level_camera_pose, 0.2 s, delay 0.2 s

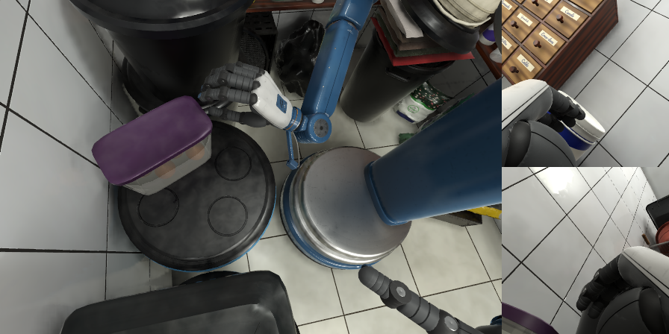R -62 480 342, -97 20 15, -20 -98 3, 42, tips 21 35 177, 30 98 179, 6 98 178, -17 99 173, -39 102 155. L 137 277 -101, -93 7 35, 36 25 90, 136, tips 21 15 175, 30 -148 177, 6 -149 178, -18 -150 173, -40 -147 146. Camera 1298, 6 93 35, 100 -7 0
R485620335403520515480402503042t500500500i500500500m500500500r500500500l500500500 L534569225407507535536525590136t500500500i500500500m500500500r500500500l500500500

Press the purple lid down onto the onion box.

R482605328410541515459409507075t500483500i500517500m500517500r500517500l500516500
